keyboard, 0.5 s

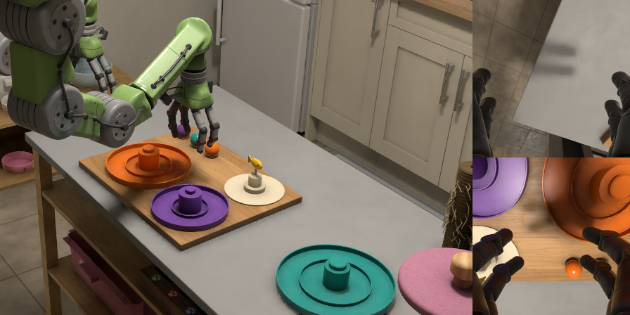R -59 859 1653, 1 100 3, -66 -2 75, 75, tips 18 -49 147, 18 42 147, -18 42 147, -18 -41 147. L -358 873 1952, 0 100 0, 87 0 -50, 126, tips 18 74 147, 18 -74 147, -18 -74 147, -18 74 147. Base. Camera 982, 2 48 88, 100 -5 0

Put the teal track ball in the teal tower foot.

R> d5 f16 w107 i1 e4 x33 thumb 0 18 0 index 0 -10 0 middle 0 -10 0 ring 0 9 0 L> w1
